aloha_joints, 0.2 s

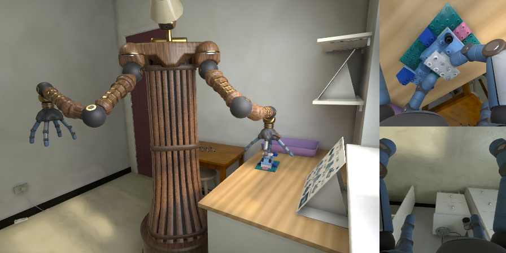R joints 14 61 83 122 -67 -111 -140, 229 -701 286, 0 0 -100, 98 17 0, 195, tips 0 -110 179, 109 0 179, 0 109 179, -109 0 179. L joints 8 65 118 124 -54 -83 4, 183 615 87, 0 -1 -100, 81 -59 0, 40, tips 0 30 163, 146 0 158, 0 -30 163, -146 0 158. Torso joints 434. Base. Camera 1487 -11 566, -98 8 -20, 9 100 -4
[0.136, 1.140, 2.065, 2.157, -0.939, -1.451, 0.062, 0.21, 0.000, 0.030, 0.163, 0.146, 0.000, 0.158, 0.000, -0.030, 0.163, -0.146, 0.000, 0.158, 0.250, 1.056, 1.441, 2.133, -1.177, -1.938, -2.449, 1.00, 0.000, -0.110, 0.179, 0.109, 0.000, 0.179, 0.000, 0.109, 0.179, -0.109, 0.000, 0.179, 0.434, 0.000, 0.000, 0.000]

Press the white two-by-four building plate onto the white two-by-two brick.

[0.136, 1.140, 2.065, 2.159, -0.939, -1.450, 0.061, 0.21, 0.000, 0.030, 0.163, 0.146, 0.000, 0.158, 0.000, -0.030, 0.163, -0.145, 0.000, 0.158, 0.250, 1.057, 1.440, 2.134, -1.177, -1.939, -2.450, 1.00, 0.000, -0.110, 0.179, 0.109, 0.000, 0.179, 0.000, 0.109, 0.179, -0.109, 0.000, 0.179, 0.434, 0.000, 0.000, 0.000]
